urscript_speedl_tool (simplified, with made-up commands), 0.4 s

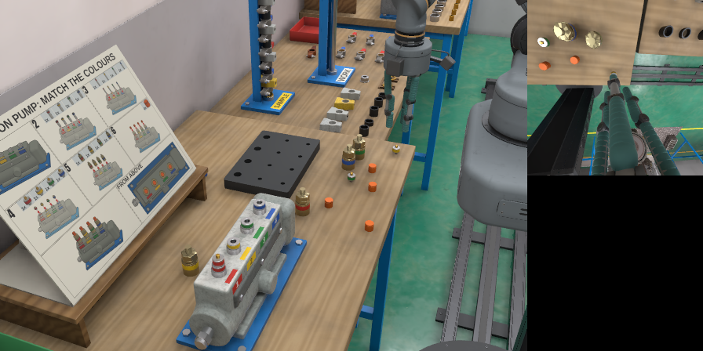R 302 664 1203, 0 100 0, -40 0 91, 31. Base. Camera 1512, -2 56 83, 100 3 0

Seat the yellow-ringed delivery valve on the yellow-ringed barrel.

speedl(in_tool([-0.001, 0.000, 0.074, 0.00, 0.00, 0.00]), a=5)
rq_move(194)
set_base([0.000, 0.000, 0.000])
